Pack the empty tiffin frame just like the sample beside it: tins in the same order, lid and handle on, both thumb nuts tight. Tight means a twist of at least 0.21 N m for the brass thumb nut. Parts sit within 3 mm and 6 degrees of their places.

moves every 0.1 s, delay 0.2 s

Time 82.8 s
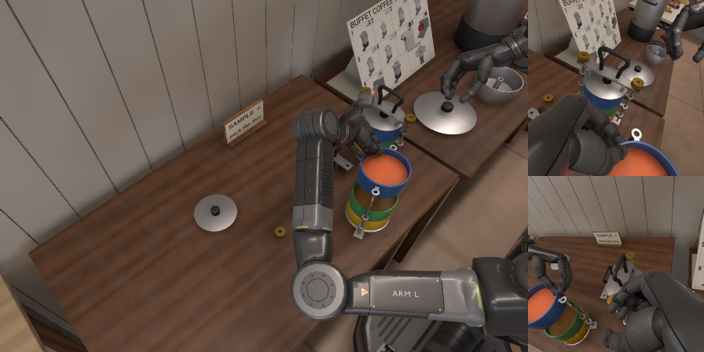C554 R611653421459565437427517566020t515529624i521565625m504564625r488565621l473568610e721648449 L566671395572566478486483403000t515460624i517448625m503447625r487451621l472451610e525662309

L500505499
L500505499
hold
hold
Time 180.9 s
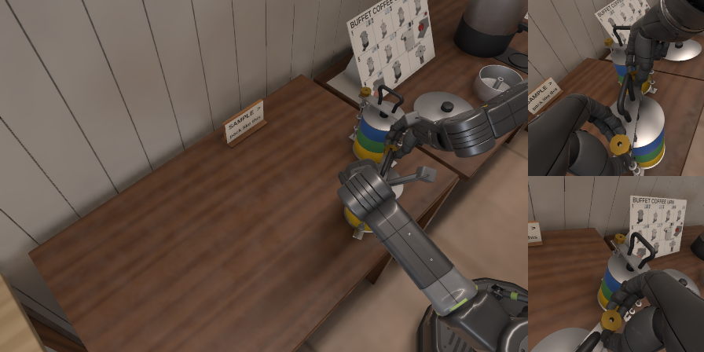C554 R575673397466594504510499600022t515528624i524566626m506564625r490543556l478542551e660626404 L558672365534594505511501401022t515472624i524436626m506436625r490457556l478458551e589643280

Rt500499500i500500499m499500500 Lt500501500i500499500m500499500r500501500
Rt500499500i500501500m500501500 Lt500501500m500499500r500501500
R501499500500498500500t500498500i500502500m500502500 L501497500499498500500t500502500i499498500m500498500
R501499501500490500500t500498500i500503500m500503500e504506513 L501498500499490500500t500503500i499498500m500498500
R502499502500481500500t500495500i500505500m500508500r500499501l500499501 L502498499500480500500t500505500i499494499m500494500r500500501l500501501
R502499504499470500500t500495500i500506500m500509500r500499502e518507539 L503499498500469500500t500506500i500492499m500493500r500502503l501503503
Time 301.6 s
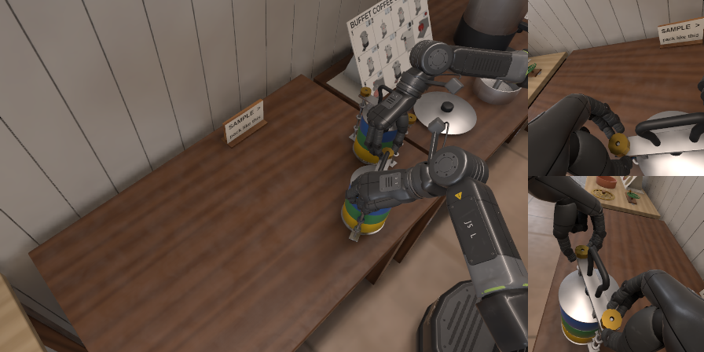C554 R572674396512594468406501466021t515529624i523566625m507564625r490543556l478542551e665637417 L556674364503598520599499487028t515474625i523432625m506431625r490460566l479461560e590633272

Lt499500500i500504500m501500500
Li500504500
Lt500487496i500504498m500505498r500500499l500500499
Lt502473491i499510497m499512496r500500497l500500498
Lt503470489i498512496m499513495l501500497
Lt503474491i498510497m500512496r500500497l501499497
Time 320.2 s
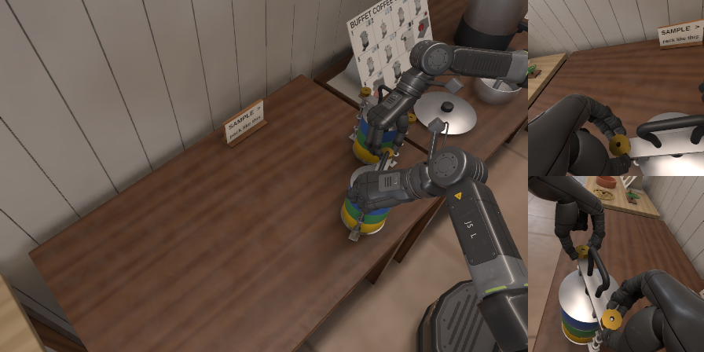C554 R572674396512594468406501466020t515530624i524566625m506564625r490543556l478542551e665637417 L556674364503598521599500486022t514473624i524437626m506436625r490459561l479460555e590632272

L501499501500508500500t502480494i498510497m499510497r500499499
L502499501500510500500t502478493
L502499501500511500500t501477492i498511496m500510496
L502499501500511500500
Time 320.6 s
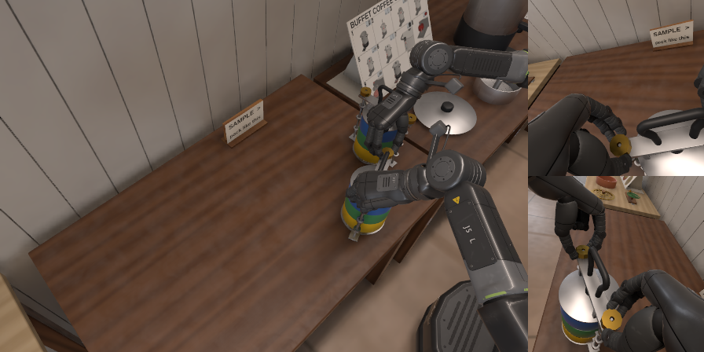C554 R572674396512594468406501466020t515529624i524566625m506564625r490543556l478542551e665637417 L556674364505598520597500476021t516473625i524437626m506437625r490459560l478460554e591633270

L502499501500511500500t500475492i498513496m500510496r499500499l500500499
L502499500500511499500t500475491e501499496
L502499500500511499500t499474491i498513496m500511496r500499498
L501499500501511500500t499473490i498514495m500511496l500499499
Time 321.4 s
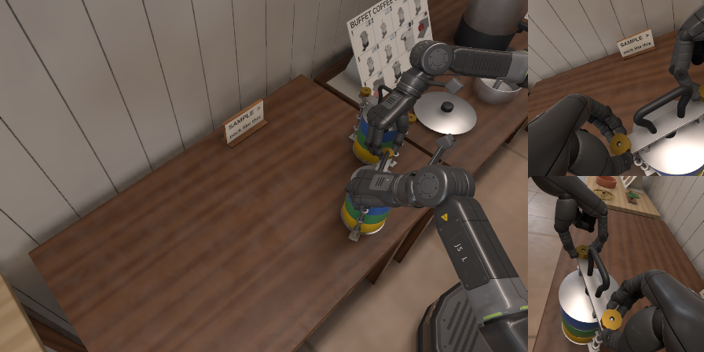C554 R572674396512594468406501466020t515529624i524565625m506564625r490543556l478542551e665637417 L556674364510598518586500448019t519472624i524437626m506438625r490457558l478459553e591634266

hold
Lt496468487i497518494m500513495
L502499501500501500500t496467485i497518493r499500499
Lt496466485i497519493m500514494l500500499
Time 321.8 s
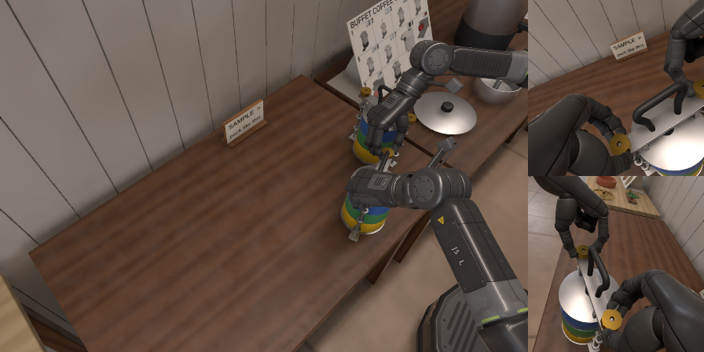C554 R572674396512594468406501466020t515529624i524566625m506564625r490543556l478542551e665637417 L556674364511598518583501445019t519472624i524437626m505439625r490458557l479459552e591634266

hold
hold
Lt496480493i499511496m500508497
L502499500t500498500i500501500m500501500
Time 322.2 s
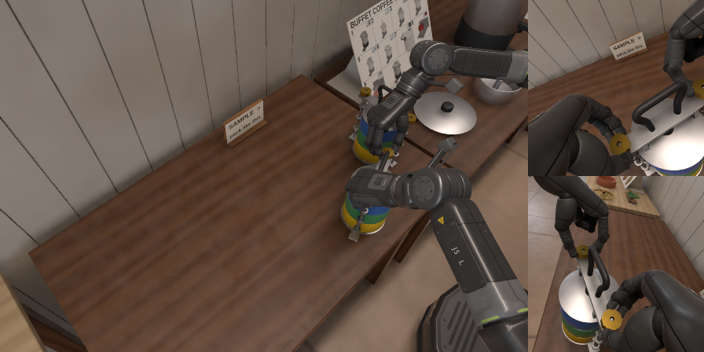C554 R572674396512594468406501466020t515529624i524566625m506564625r490543556l478542551e665637417 L556674364511598518583501444019t519471624i524437626m505439625r490458556l478459551e591634266

Lt500501500i500499500m500499500l500500501
Lt500501500i499498500m500498500
Lt499501500i499498500m500498500
Lt499502500i500498500m500497500
Lt498507499i500492499m501491500r500501502l501501502
Lt497506500m501489500r500501504l501501504
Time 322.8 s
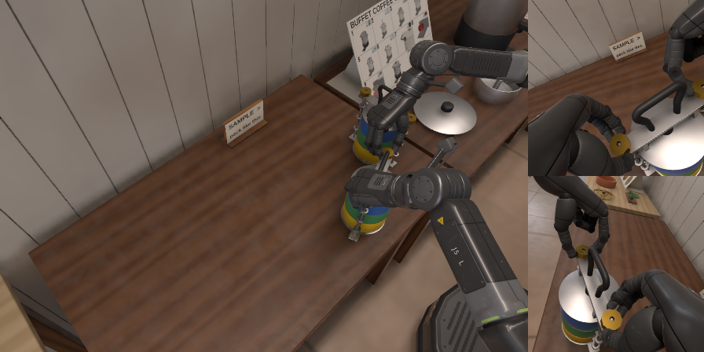C554 R572674396512594468406501466020t515529624i524566625m506564625r490543556l478542551e665637417 L556674364511598518583501444024t519474625i523434626m505436625r489458557l478459552e592634265

Lt497504500i500495500m501492500l500500504
Lm501498500r501503504l500500503
Lr501502504l500500503
hold
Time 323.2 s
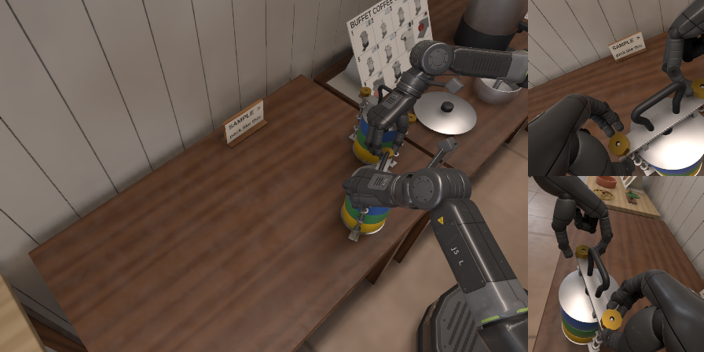C554 R572674396512594468406501466020t515529624i524566625m506564625r490543556l478542551e665637417 L556674364511598517583500444039t516480625i524427625m506425625r490459561l478459556e592634265

L502498500500496500500t499499500r500500502
L502499500500488500500r499499502l501501502
L502499500500481500500
L502499500500479500500r500499501
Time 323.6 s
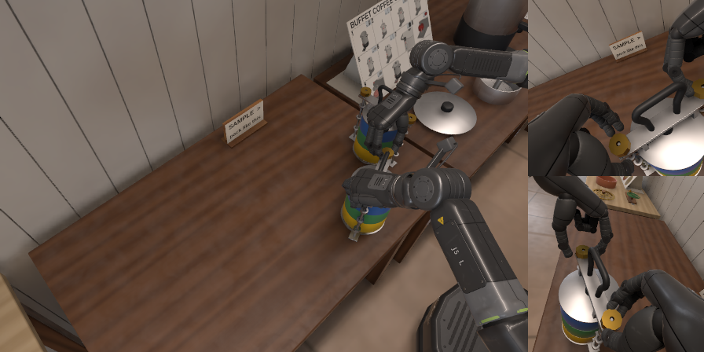C554 R572674396512594468406501466020t515529624i524566625m506564625r490543556l478542551e665637417 L556674364511598518585500448038t515480625i524427626m507427625r490461564l478460558e591634266

L502498500500483500500
L502498500499491500500
hold
hold
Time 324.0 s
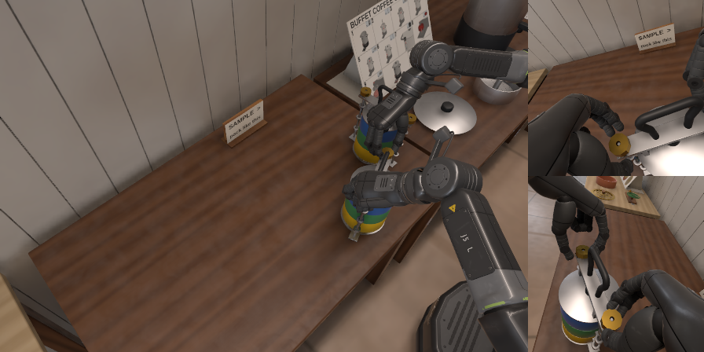C554 R572674396512594468406501466020t515529624i524566625m506564625r490543556l478542551e665637417 L556674364506598520596500471038t515479625i524427626m507427625r490460566l479461560e591633269

L502499501500500500500t500497500i500503500m500502500
L502499501t500494500i500506500m500504500e500497501
Li500506500m500504501
Lt500495500i500506500m500504501
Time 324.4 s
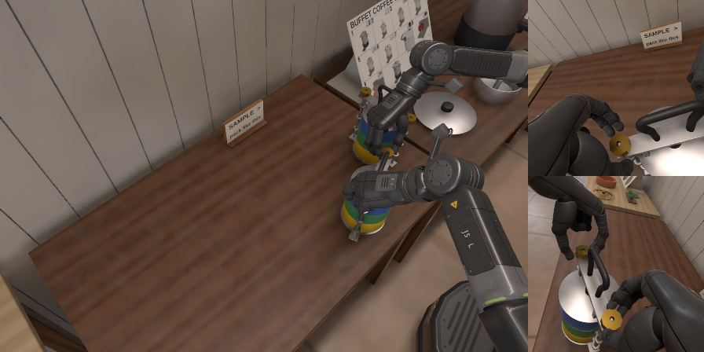C554 R572674396512594468406501466020t515529624i524566625m506564625r490543556l478542551e665637417 L556674364506598520596500472035t515478625i524429626m507428625r490460566l479461560e591633269

Lt500495500i500506500m500505500
Lt500500499i500506500m500506500
Li500501499m500506499
Lt500494499i499505499m500502499
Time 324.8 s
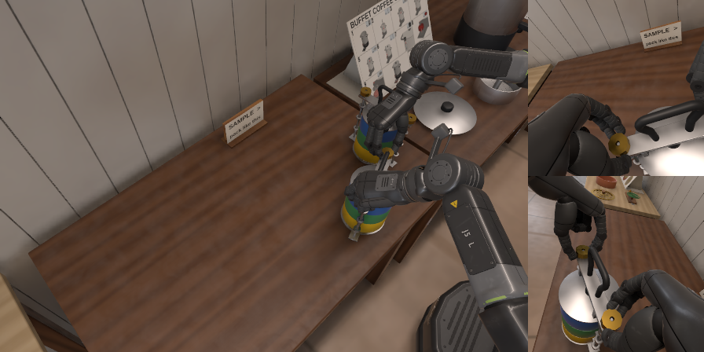C554 R572674396512594468406501466020t515529624i524566625m506564625r490543556l478542551e665637417 L556674364506598520596500472024t515473625i524435626m507433626r490460566l479461560e591632269

L502499500t502479495i498511497m499507497r500500498l500500498
Lt503468489i498517495m499512494r500500497
Lt505464485i497520493m499516493l501500497
Li497520492r500500497
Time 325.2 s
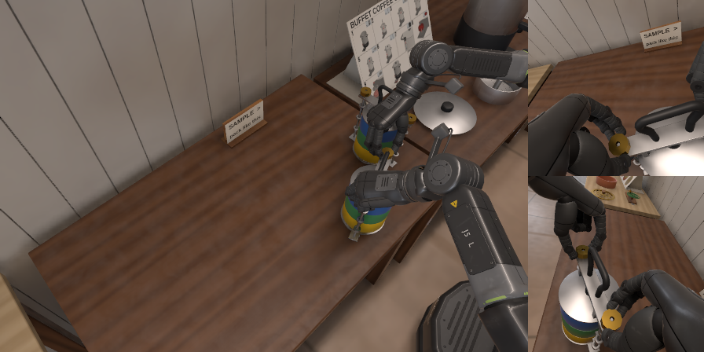C554 R572674396512594468406501466020t515530624i524566625m506564625r490543556l478542551e665637417 L556674364506598520596500472021t514472624i524436626m506436625r490460564l479461558e591632269

Lr500500497l501499498
Ll500500498
Lt506465485r500500497l500500498
hold
L501499500500500499500r500499497l500499498
L501499500500502499500
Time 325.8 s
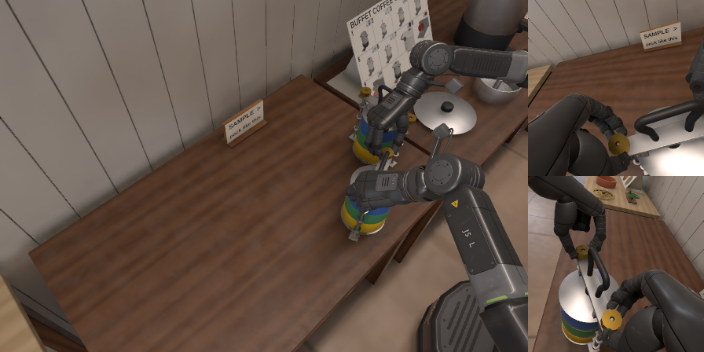C554 R572674396512594468406501466020t515530624i524566625m506564625r490543556l478542551e665637417 L556674364506598520596500472019t514471624i525438626m506436625r491460560l479460555e591632269

L501499500500504500500
L501499500500507500500r499499499l500499498
L501499500500509500500
L501499500501510500500
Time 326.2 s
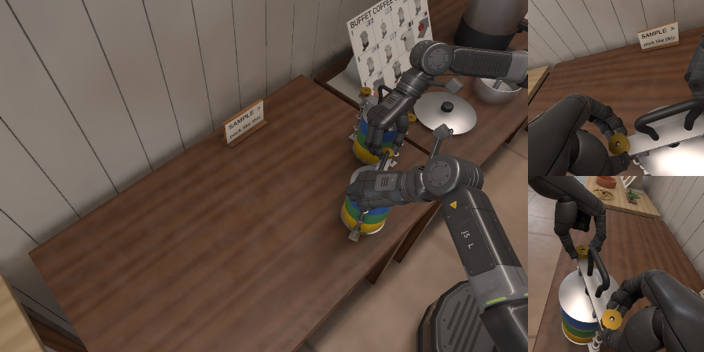C554 R572674396512594468406501466020t515530624i524566625m506564625r490543556l478542551e665637417 L556674364507598519595500468019t515471624i525438626m506436625r491459557l479459553e591633268

L502498500501510500500r500499499
L502498501500511499500
L502498501500511499500
L502498501500511500500
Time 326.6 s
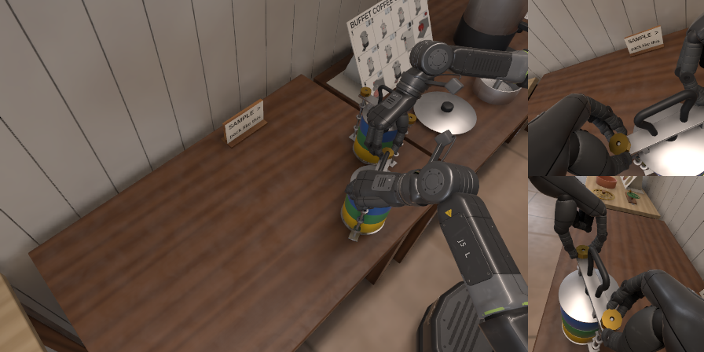C554 R572674396512594468406501466020t515529624i524566625m506564625r490543556l478542551e665637417 L556674364509598519589500455019t518471624i525437626m506437624r490458556l478459551e591634266

L503498501501511500500t500465484i495520492m500512495r500499499
L503498502501511500500
L503497502500511500500
L503497502500509500500t497466485
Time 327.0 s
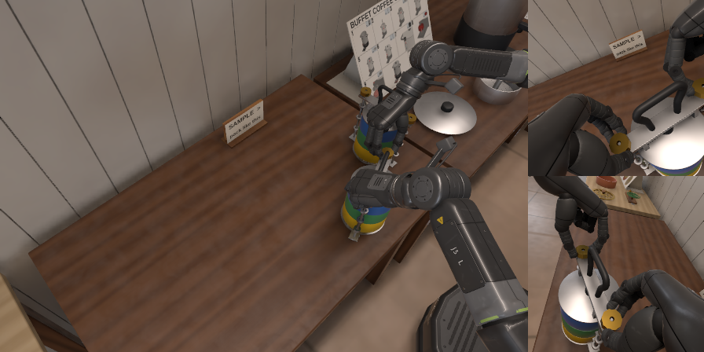C554 R572674396512594468406501466020t515529624i524565625m506564625r490543556l478542551e665637417 L556674364513598517581500442018t520471624i524436626m505438624r490457556l478459551e592635265

L503497502500507500500
hold
Lt495465485m501511496
hold
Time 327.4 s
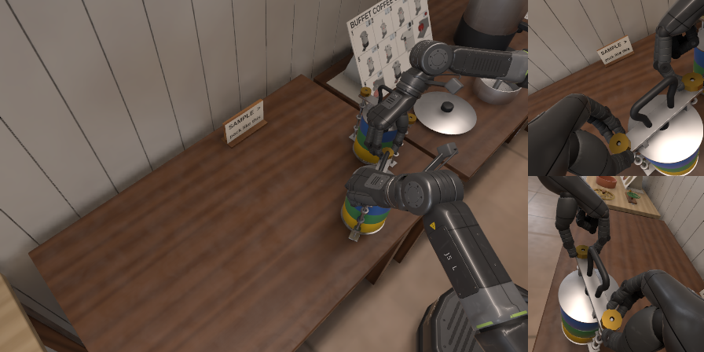C554 R572674396512594468406501466020t515529624i524565625m506564625r490543556l478542551e665637418 L556674364514598515574500433018t521471624i522436626m505439624r490457556l478459551e591635265

Lt494466485
hold
Lt493465484
hold
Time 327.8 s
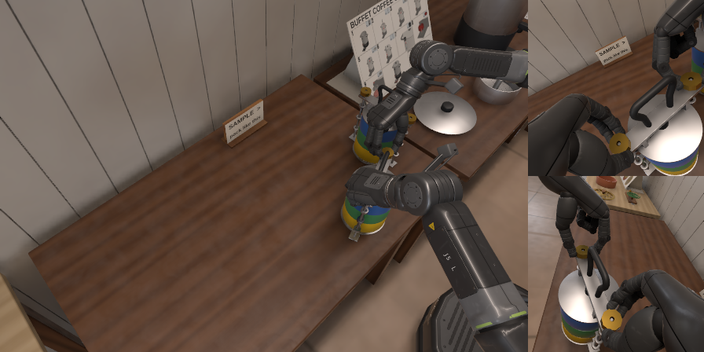C554 R572674396512594468406501466020t515529624i524565625m506564625r490543556l478542551e665637418 L556674364514598515574500433018t520471624i522436626m505438624r490457556l478459551e591635265

hold
Lt493466484
Rt502512497i498493498m500496499 Lt496480493i500512496m501506497
Rt500501500i500499500m500499500 Lt500498500i500501500m500501500
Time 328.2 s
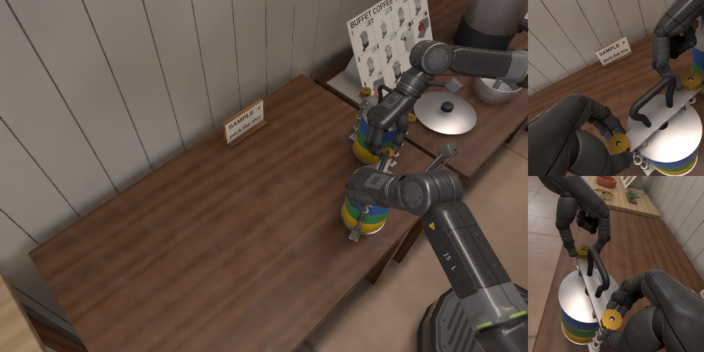C554 R572674396512594468406501466020t515529624i524565625m506564625r490543556l478542551e665637418 L556674364514598515574500433019t519471624i522436626m505438624r490457556l478459551e591635265

Rt500499500i500501500m500501500 Lt501501500i499499500m500499500
Rt500499500i500502500m500502500 Lt500501500i499498500m500499500
Rt500499500i500502500m500503500 L503498501500501500500t500501500i499498500m500498500
Rt500498500i500503500m500503500 Lt500502500i500498500m500498500
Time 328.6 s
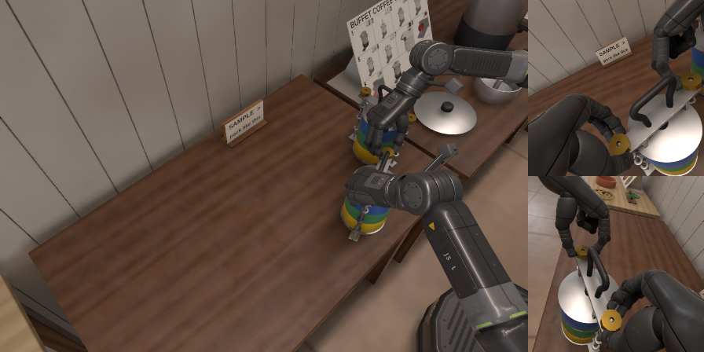C554 R572674396512594468406501466024t515527625i524567625m506565625r490543556l478542551e665637417 L556674364514598515574500433023t519473625i522434626m505437625r490457556l478459551e591635265

Rt500491499i500508500m500508500r500499502l500499501 Lt498508499i500493499m501492500r500501502l500501502
Rt500487499i500514500m500513500r500498506l501498505 Lt497511499i501489499m501485500r500502506l500502505
Rt500489500i500511500r500498504l500499504 Lt497512500i501488500m501483500r500501505l500501504
Ri500505500r500497504l500499503 Lt498507500i501492500m501491500r500501503
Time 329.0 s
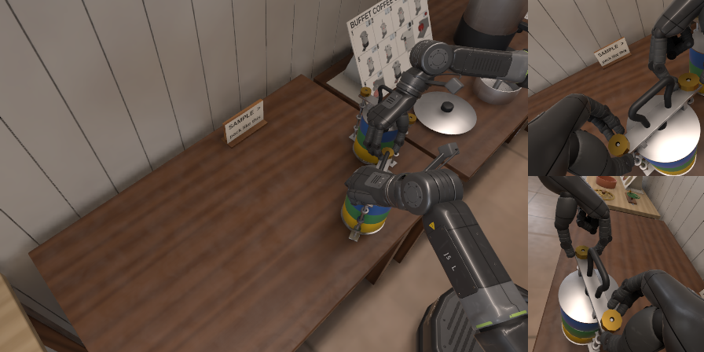C554 R572674396512594468406501466035t515522624i524573625m506571625r490543557l478541551e665637417 L556673364514598515573500432033t518478624i522430626m505430625r490458557l478459552e591635265

Rr500498504l501498503 Lm501498500r500500502l500500502
Lt499501500r500500502
Rl501499503 Lm500502500r500500502
Rr500500502 Lr500500502l501500502
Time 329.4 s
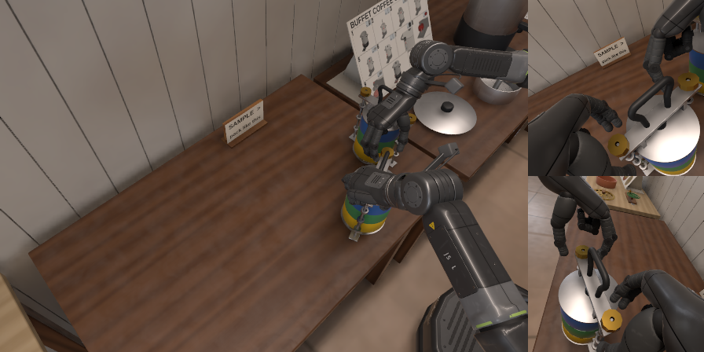C554 R572674396512594468406501466052t515513624i524580625m506580625r490539563l479539557e665637417 L556674364514598515573500432052t516486624i523420625m506418625r490459562l478460556e591635265

Lr500500502
Rr500501501l500501501 Lr500500502
R502494501r500501501 L501495499l500500501
R503486502 L500488498r500501501
R505478504499500500500 L499480497r500501501l500501501e501491499
